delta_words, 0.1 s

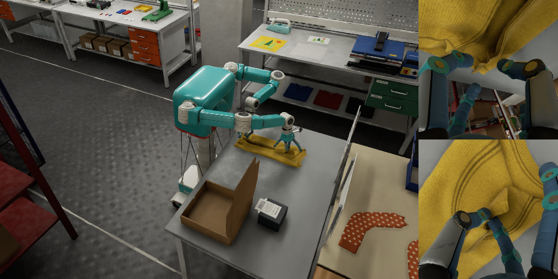R 453 1279 1356, 18 98 -10, -48 0 -88, 0, tips 0 -5 124, 75 0 122, 0 8 124, -85 0 117. L 189 1265 1472, -24 88 -41, 88 1 -48, 33, tips 0 23 123, 32 0 123, 0 -23 123, -76 0 121. Base. Camera 2131, -2 66 75, 100 3 0

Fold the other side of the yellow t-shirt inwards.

R right 0t500534469i500500500m500456451r500500500 L right 1 away 1 tipaway 1 open 1i500500500m500500500r500500500 B500500500
